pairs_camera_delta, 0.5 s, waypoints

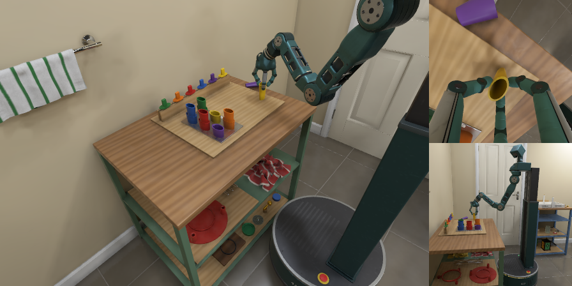R 240 -283 1220, 4 71 70, 77 43 -48, 31, tips 0 -25 152, 19 11 152, -20 11 152. Base. Camera 679, -6 -76 -65

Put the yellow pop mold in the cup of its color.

position x=-34 y=-10 z=-39 rotation rx=-0.8 ry=-10.6 rz=-8.9 grip=-15 thumb thumb_x=+0 thumb_y=+10 thumb_z=-4 index index_x=-8 index_y=-6 index_z=-4 middle middle_x=+9 middle_y=-5 middle_z=-4 | base forward=+0 left=+0 turn_left=+0.0
